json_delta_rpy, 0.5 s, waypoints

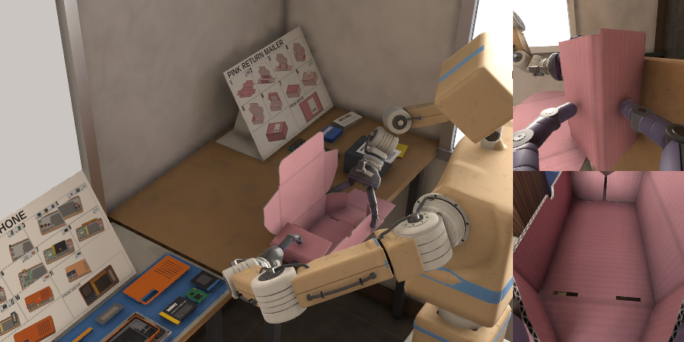R 404 -116 839, -2 81 -58, 100 2 0, 126, tips 0 -82 142, 0 80 142. L 409 130 869, -2 -95 -32, 0 32 -95, 45, tips 0 31 146, 0 -31 147. Base. Camera -374 1376 2135, 48 -67 -57, -81 -59 0

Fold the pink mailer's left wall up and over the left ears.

{"right": {"position": {"x": 0.0, "y": -0.1, "z": 0.0}, "rotation": {"roll": 0.1, "pitch": 0.2, "yaw": -0.4}, "thumb": {"thumb_x": 0.0, "thumb_y": 8.0, "thumb_z": 3.0}, "index": {"index_x": 0.0, "index_y": -11.0, "index_z": 4.0}}, "left": {"position": {"x": -0.3, "y": -20.0, "z": 4.0}, "rotation": {"roll": 16.2, "pitch": -0.4, "yaw": 0.1}, "grip": 0.35, "thumb": {"thumb_x": 0.0, "thumb_y": -0.4, "thumb_z": 0.0}, "index": {"index_x": 0.0, "index_y": 0.3, "index_z": 0.0}}, "base": {"forward": 0.0, "left": -0.1, "turn_left": 0.0}}
